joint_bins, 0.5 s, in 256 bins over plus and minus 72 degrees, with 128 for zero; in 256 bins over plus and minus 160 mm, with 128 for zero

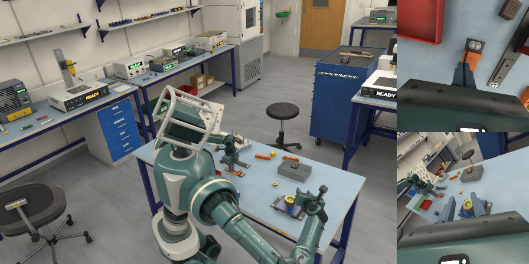R joints 33 68 -44 108 128 -31 136, 495 -196 973, 48 82 -31, 76 -56 -32, 36. L joints 49 61 -66 105 68 -83 -26, 415 308 807, 0 0 -100, 92 38 0, 3. Torso joints 387. Base. Camera -245 -902 1883, 32 81 -50, 90 -42 -12

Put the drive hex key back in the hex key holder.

128 128 128 128 128 128 128 84 127 128 128 127 127 129 128 0 128 128 128 128
